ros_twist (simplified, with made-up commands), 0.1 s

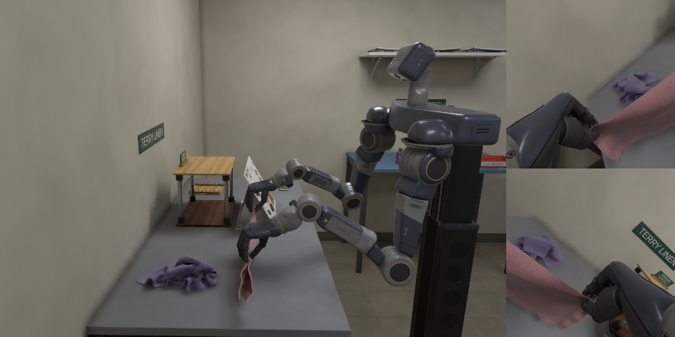R 560 -208 985, 33 0 -94, 94 6 33, 1, tips 17 31 124, 22 48 125, 4 47 125, -12 47 122, -27 49 110. L 563 188 984, 32 -1 -95, -94 7 -32, 1, tips 16 -36 125, 21 -52 126, 4 -51 127, -13 -47 122, -28 -49 110. Base. Camera 532 1223 1508, 1 -97 -24, -100 -1 0

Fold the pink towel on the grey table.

right_twist: {linear: {x: 0.020, y: -0.001, z: 0.005}, angular: {x: 0.00, y: 0.00, z: 0.00}}
right_gripper: {position: 0.000}
right_thumb: {thumb_x: 0.000, thumb_y: 0.000, thumb_z: 0.000}
right_index: {index_x: 0.000, index_y: 0.000, index_z: 0.000}
right_middle: {middle_x: 0.000, middle_y: 0.000, middle_z: 0.000}
right_ring: {ring_x: 0.000, ring_y: 0.000, ring_z: 0.000}
right_little: {little_x: 0.000, little_y: 0.000, little_z: 0.000}
left_twist: {linear: {x: 0.015, y: 0.001, z: 0.004}, angular: {x: 0.00, y: 0.00, z: 0.00}}
left_gripper: {position: 0.000}
left_thumb: {thumb_x: 0.000, thumb_y: 0.000, thumb_z: 0.000}
left_index: {index_x: 0.000, index_y: 0.000, index_z: 0.000}
left_middle: {middle_x: 0.000, middle_y: 0.000, middle_z: 0.000}
left_ring: {ring_x: 0.000, ring_y: 0.000, ring_z: 0.000}
left_little: {little_x: 0.000, little_y: 0.000, little_z: 0.000}
cmd_vel: {linear: {x: 0.000, y: 0.000}, angular: {z: 0.00}}
